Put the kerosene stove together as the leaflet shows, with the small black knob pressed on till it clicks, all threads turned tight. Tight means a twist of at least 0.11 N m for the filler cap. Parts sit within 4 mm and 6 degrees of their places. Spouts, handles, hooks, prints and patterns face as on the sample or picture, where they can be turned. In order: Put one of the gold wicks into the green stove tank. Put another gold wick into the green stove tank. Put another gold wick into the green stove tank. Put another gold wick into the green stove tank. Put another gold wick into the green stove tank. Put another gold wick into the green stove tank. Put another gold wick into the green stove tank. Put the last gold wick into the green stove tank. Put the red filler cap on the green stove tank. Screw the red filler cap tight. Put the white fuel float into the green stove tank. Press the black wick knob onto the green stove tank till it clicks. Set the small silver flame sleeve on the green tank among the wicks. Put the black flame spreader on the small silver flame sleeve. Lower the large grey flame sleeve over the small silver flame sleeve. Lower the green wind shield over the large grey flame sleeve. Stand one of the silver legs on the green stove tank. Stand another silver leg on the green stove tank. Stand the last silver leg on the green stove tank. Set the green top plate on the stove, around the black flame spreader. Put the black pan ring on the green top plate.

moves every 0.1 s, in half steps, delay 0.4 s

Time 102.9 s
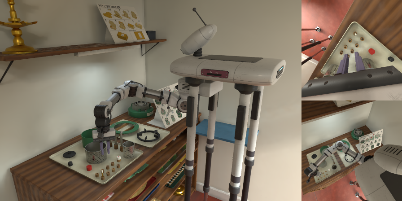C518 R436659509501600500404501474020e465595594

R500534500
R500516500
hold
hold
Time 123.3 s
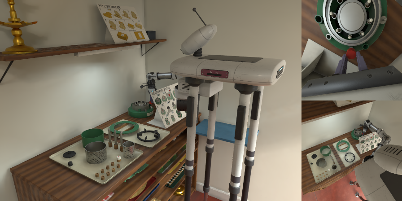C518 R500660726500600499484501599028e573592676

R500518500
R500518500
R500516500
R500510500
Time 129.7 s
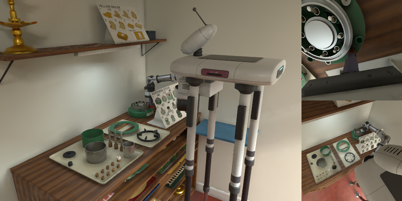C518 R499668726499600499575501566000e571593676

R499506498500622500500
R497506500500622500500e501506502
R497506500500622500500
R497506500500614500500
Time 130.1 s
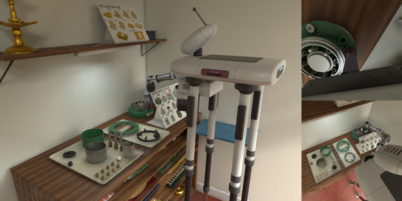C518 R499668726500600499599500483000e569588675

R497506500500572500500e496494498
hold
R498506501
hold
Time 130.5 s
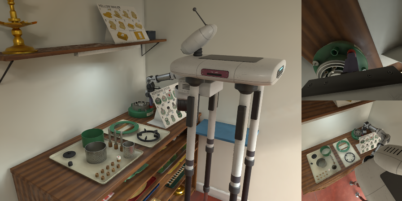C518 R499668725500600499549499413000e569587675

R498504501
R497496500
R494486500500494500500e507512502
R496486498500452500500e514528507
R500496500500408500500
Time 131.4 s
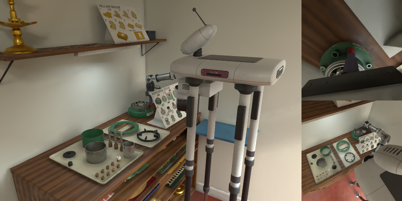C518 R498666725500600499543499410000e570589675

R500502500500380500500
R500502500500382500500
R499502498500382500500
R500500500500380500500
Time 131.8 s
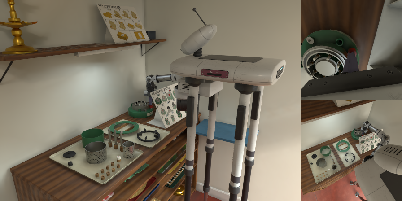C518 R498666725499600499597500475000e572594676

R500500500500380500500
R500502500498382501500
R500502500498382501500
R500502500501382502500
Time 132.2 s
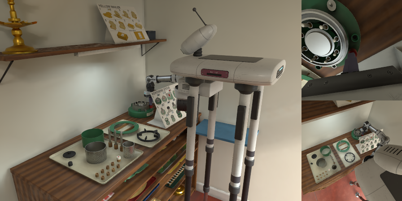C518 R498667725500600499580501560000e573598677

R500500500501382502500
R500500500500380500500
R500502500500380500500
R500502500500382500500
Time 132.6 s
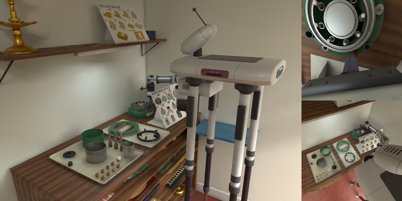C518 R498667725500600498504502600000e574602678

R500502500500382500500
R500500500500380500500
R500500500500380500500
R500502500500390500500
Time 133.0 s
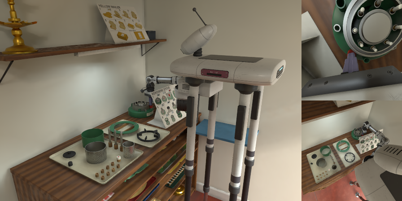C518 R498667725499600499424500565000e574604678

R500508500500432500500
R500512500500484500500
R500510500500544500500
R500508500499594498500
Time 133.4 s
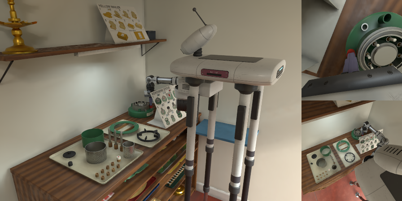C518 R498667725499600499401499483000e574607678

R500508500499616498500
R502508499499622498500
R500508497500622500500
R500508497500622500500
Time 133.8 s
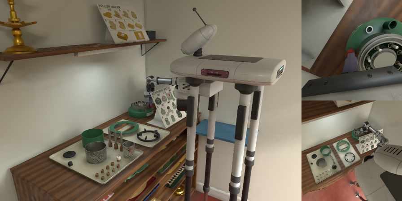C518 R498668725499600499401499486000e575607678

R499508496497620500500
R500508494497620500500
R499508496497622500500
R498508494497622500500e502498499
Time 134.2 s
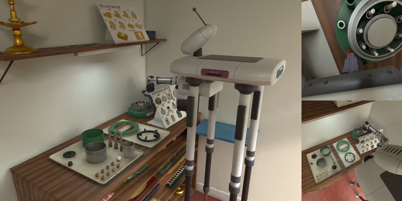C518 R498668726499600500427500568000e574605678

R498508494499620498500
R498508494499620498500
R496508495498622501500
R496508498500622500500
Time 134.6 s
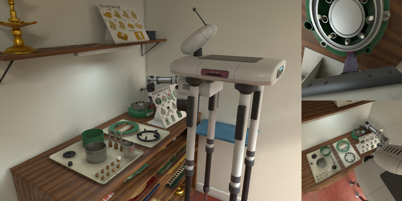C518 R499668726499600499507501600000e574603678

R497508500500622500500
R499508498500620500500
R499506498498620501500
R499506498497622500500
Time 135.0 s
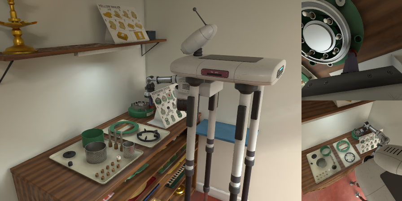C518 R499668725499600499582501557000e574601678

R497506497499622498500
R497506497499622498500
R497506497500620500500
R497506497500612500500
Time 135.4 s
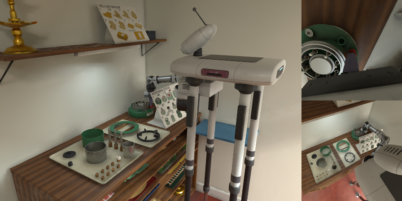C518 R499668726499600499596501472000e573597677

R497506497498572501500
R497506497497528500500
hold
hold
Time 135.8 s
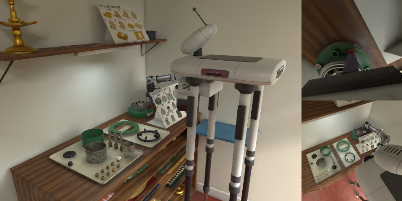C518 R499668726500600500540500408000e571593676

R497496497
R497486497498492501500
R499488498500452500500
R500496500500408500500
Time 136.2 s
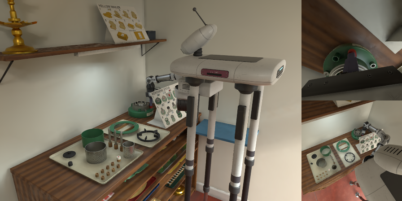C518 R499669726500600499519499402000e571591676

R500500500500386500500
R500502500500382500500
R500500500500382500500
R500502500498380501500
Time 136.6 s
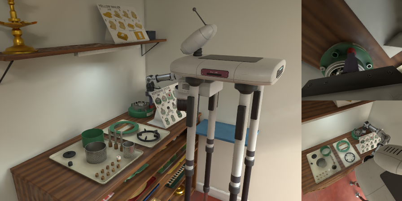C518 R498667725500600499543499410000e571591676

R500502500498380501500
R500502500501382502500
R500500500501382502500
R500500500500380500500
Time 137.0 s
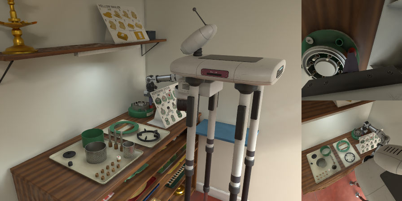C518 R498667725500600499597500475000e572595677

R500502500500380500500
R499502498500382500500
R500502500500382500500
R500500500498382501500
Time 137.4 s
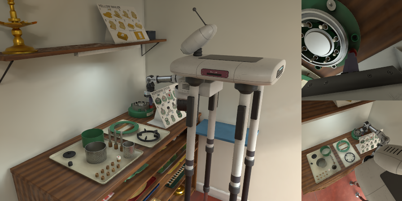C518 R499667725500600499580501560000e573599677

R500500500498382501500
R500502500500380500500
R500502500500380500500
R500502500500382500500
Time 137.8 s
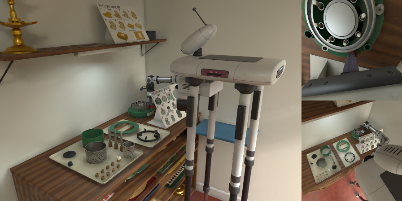C518 R498667725500600499504501600000e574602678

R500500500501382502500
R500500500500380500500
R500502500500380500500
R500504500498390501500
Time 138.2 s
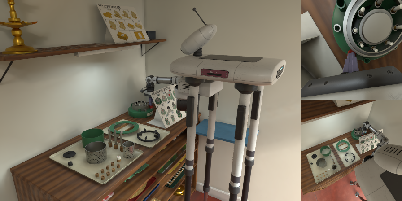C518 R498667725500600498424501565000e574605678

R500508500500432500500
R500512500500482500500
R500510500500544500500
R500508500499594498500e502502499
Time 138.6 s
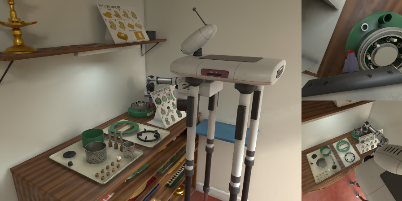C518 R498668725499600499401499483000e574607678

R500508500499618498500e500504500
R502508499499622498500
R500508497499622498500
R500508497499622498500
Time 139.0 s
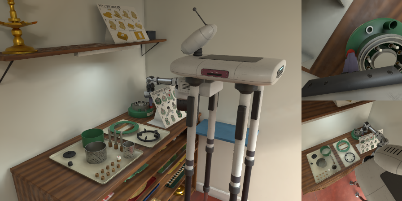C518 R498668725499600499401499486000e575608678

R502508496499620498500
R500508494498620501500
R499508496498622501500
R500508497499622498500
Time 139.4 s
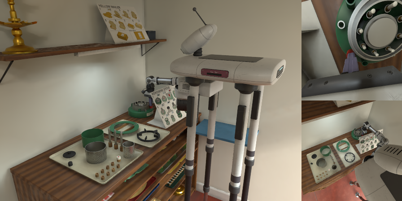C518 R498669726500600499427500568000e574607678

R500508497499622498500
R499508496497622500500
R499508496497620500500
R499508496499620498500
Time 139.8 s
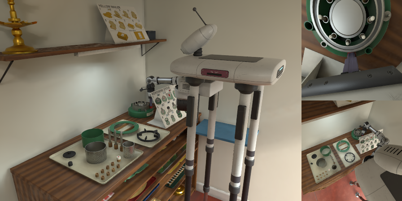C518 R499669726499600499507501600000e575605678

R498508494499622498500
R498508494498622501500
R496508495498620501500
R496508495497620500500
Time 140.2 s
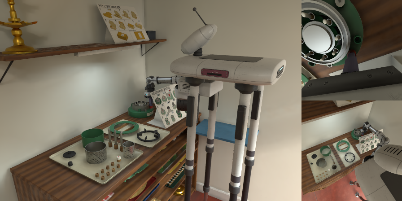C518 R499669726500600499582501557000e574602678

R496506495497622500500
R496506495500622500500
R495506497500620500500
R495506497498612501500
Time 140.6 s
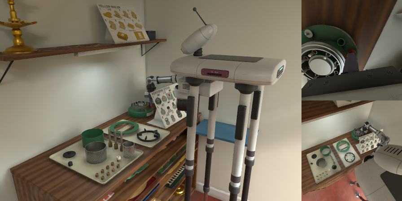C518 R499669726500600499596500472000e573599677

R496506498498572501500
R496506498498528501500
hold
hold
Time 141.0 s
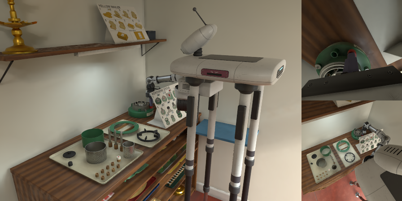C518 R499669726500600499540499408000e572595677

R496496498
R496486498500492500500
R499488498500452500500
R500494500500408500500
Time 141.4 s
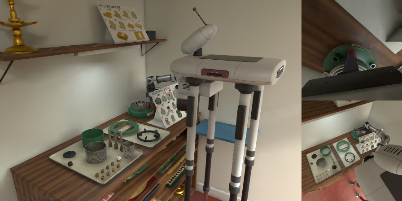C518 R499669726500600499519499402000e572593676

R500500500500386500500
R500502500500382500500
R500502500500382500500
R500502500500380500500
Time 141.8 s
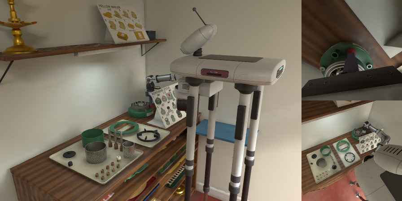C518 R498667725500600499543499410000e572593676

R498502501498380501500
R500500500498382501500
R500502500500382500500
R500500500501380502500
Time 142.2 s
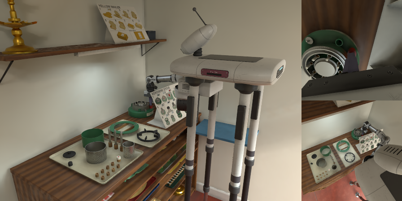C518 R499667725500600499597500475000e573597677

R500502500501380502500
R500502500500382500500
R500500500500382500500
R500500500500382500500
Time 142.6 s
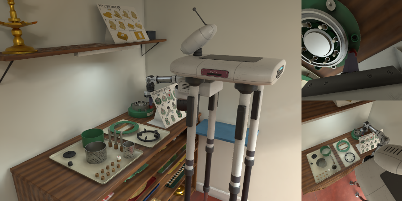C518 R498667725500600499580501560000e573601678

R500502500500382500500
R499502498498380501500
R500502500500380500500
R501502502500382500500
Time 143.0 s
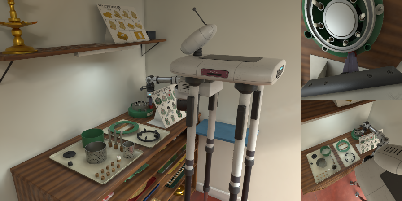C518 R498667725500600499504501600000e574603678

R500500500500382500500
R499500498500380500500e503514500
R500500500500380500500
R500502500500390500500
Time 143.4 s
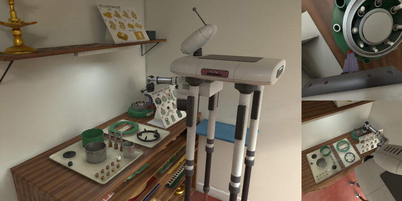C518 R498668725500600499424500565000e574606678

R500508500500432500500
R500514500500484500500
R500510500500546500500
R500508500500594500500
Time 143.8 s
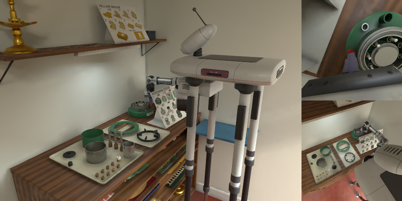C518 R498668725500600499401500483000e575608678

R500508500499616498500
R502508499497620500500
R500508497500620500500
R500508497499622498500
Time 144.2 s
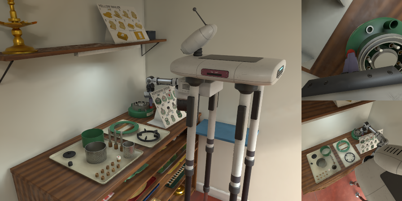C518 R498669725499600499401499487000e575609679

R500508497497622500500
R499508496499622498500
R499508496499622498500
R498508494498620501500
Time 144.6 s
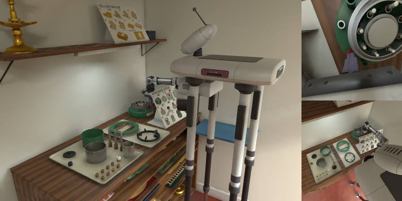C518 R498669726499600500427500568000e574607678

R497508497500620500500
R500508497499622498500e496498501
R500508497497622500500
R499508496498620501500
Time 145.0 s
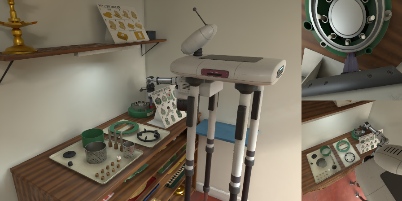C518 R499669726500600499507501600000e574605678

R499506496500620500500
R499506496499622498500
R497506497497622500500
R497506497498622501500
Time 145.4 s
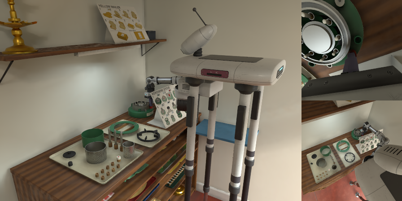C518 R499669726499600499582501557000e574604678

R497506497500620500500
R497506497499620498500
R495506497498622501500
R496506498500614500500
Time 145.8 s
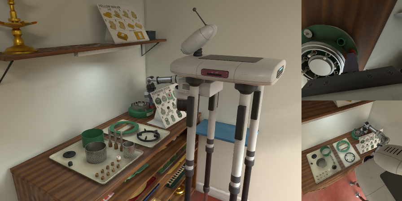C518 R499669726499600499596500472000e574601678

R499506498499572498500
R497506497498528501500
hold
hold
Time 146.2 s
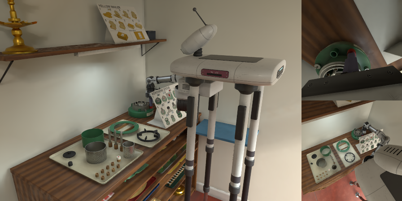C518 R499669726499600499539500408000e573597677

R497478500500500500534
R497454500500492500500
R500460500500456500500
R503486500500414500500
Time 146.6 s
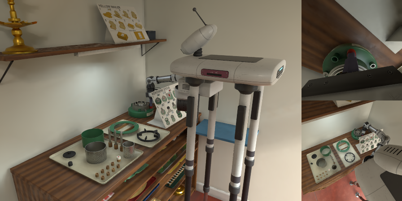C518 R499669725499600499519499402000e572595677

R501500502500394500500
R498502501500390500500
R500500500500390500500
R503500500500390500500
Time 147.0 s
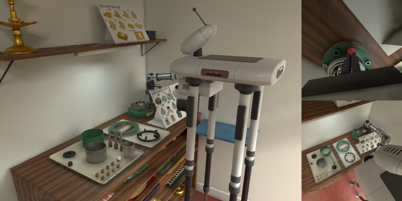C518 R498662725499600499541499409011e572593676

R501500502500390500500
R501502502500390500500
R500500500500390500500
R502500499500390500500
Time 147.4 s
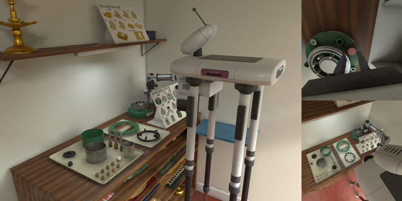C518 R499662725499600499595500468034e573596677

R502500499500390500500
R501500502498390501500e507524502
R501500502498390501500
R501502502500390500500
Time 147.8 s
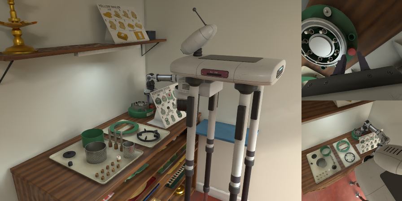C518 R499663726500600499588501548034e574599677

R500502500501390502500
R500502500500398500500
R503516500500436500500
R500530500
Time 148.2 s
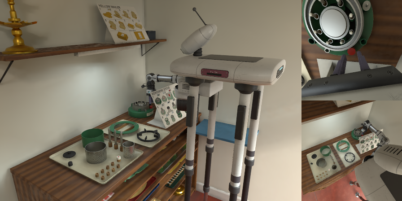C518 R499662726500600498524502597034e575603678

R500534500
R499530498500500500500
R500524500
R500516500
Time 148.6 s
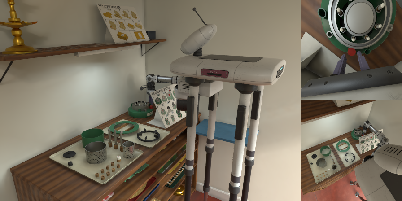C518 R500665726500600499466501594034e575606678

R500508500
hold
hold
R500500500500500500466
